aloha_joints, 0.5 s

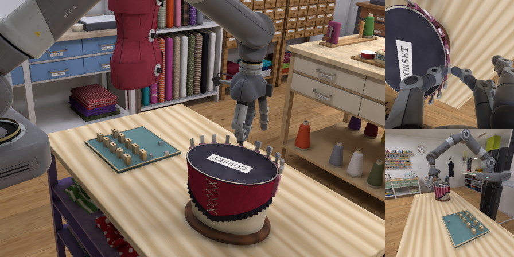R joints 21 43 4 81 -24 69 -55, 657 -205 1001, -4 -2 -100, 93 37 -4, 6, tips 0 -16 175, 30 95 176, 0 13 178, -30 98 176. Torso joints 820. Base. Camera -201 -898 1520, 63 65 -42, 73 -68 4
[0.364, 0.746, 0.070, 1.414, -0.416, 1.196, -0.968, 0.04, 0.000, -0.016, 0.175, 0.030, 0.095, 0.176, 0.000, 0.013, 0.178, -0.030, 0.098, 0.176, 0.820, 0.000, 0.000, 0.000]

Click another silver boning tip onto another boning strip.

[0.323, 0.654, 0.097, 1.477, -0.433, 1.221, -0.997, 0.17, 0.000, -0.025, 0.176, 0.030, 0.120, 0.161, 0.000, 0.023, 0.178, -0.030, 0.116, 0.164, 0.820, 0.000, 0.000, 0.000]
